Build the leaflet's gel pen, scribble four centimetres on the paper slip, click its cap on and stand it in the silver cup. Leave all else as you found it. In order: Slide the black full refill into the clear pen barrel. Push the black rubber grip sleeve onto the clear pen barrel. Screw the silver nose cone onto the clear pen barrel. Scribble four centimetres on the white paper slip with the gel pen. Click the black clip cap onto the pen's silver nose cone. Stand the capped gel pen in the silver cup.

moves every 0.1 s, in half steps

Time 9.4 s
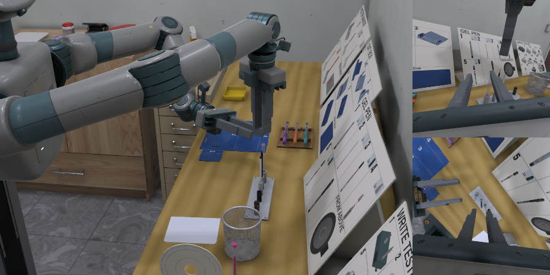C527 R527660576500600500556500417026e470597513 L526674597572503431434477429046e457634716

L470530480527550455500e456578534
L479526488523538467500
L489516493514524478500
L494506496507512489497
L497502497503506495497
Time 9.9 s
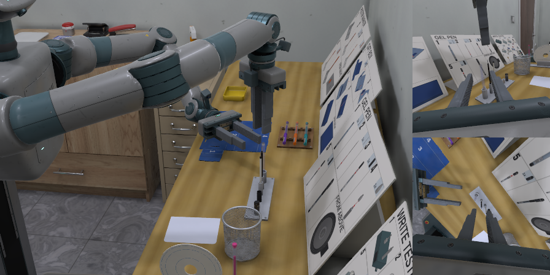C527 R527660576500600500556500417026e470597513 L522679595556500417417500444043e450644720

hold
L499496498
hold
hold
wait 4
R497496497 L494496496
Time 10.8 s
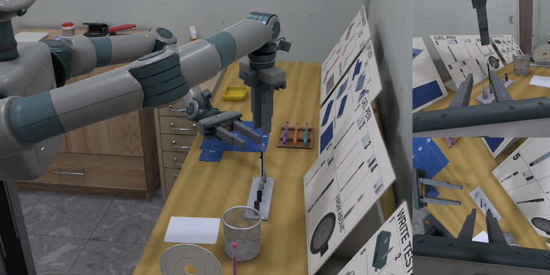C527 R527660576500600500556500417026e470597513 L523679595555500417417500445043e450645720

hold
hold
R497496497 L497496497
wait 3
R497516499500500500497 L506514487500498500493
R497534499500500500497 L515532476500498500487
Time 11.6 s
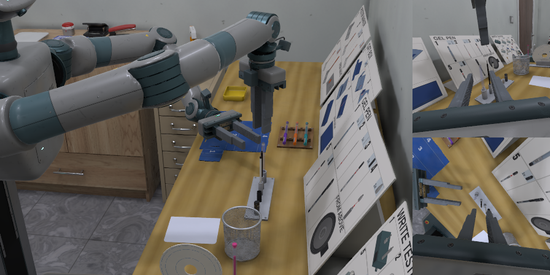C527 R527660576500600500556500417026e470597513 L522679594555500417417500445037e451645720

R497552499 L524550465
R499556498 L528554459
R497554499 L526544458
R497552499 L525528460503500501496
R497544499 L521514463e532506462
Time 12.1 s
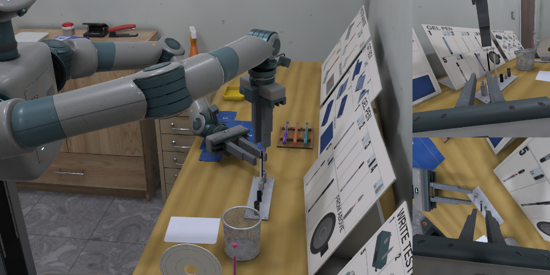C527 R528671576500600500556500417023e471603511 L528689586556500417417500444026e457652711

R497538499 L521506468
R497524499 L513502477
R497512499
hold
hold
